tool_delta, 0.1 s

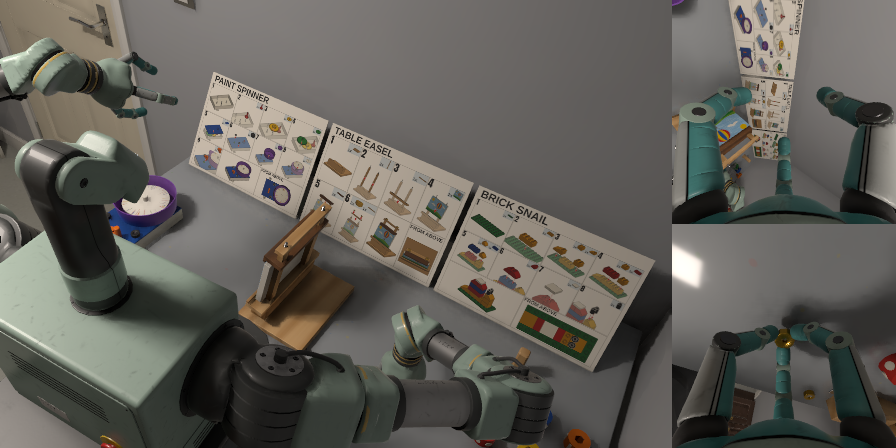R 205 1097 606, 0 100 0, 84 0 -54, 18, tips 0 -16 145, 15 8 146, -15 8 145. L -333 627 1000, 50 58 65, -19 -66 73, 82, tips 0 49 147, 42 -24 147, -42 -24 147. Camera 1129, 5 70 71, 100 -7 0

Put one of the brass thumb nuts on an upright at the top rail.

R509484460501500490485t500511495i486493492m514493492 L500500500500500500499t500501500i500500500m500500500
